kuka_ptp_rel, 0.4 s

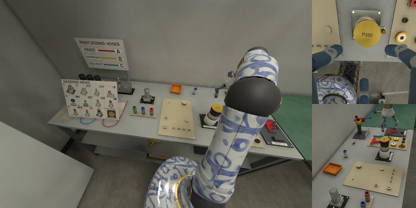R joints 3 23 -26 78 10 81 89, 513 -176 1130, 1 0 -100, -47 -88 0, 79, tips 0 -48 146, 41 24 147, -41 24 147. Torso joints 538. Base. Head 9 47. Camera 19 163 1562, 67 10 -73, 15 -99 0

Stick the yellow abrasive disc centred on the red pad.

PTP_REL {A1 -1.30, A2 -4.02, A3 -0.36, A4 2.67, A5 -1.62, A6 1.03, A7 0.77}
GRIP(79.7)
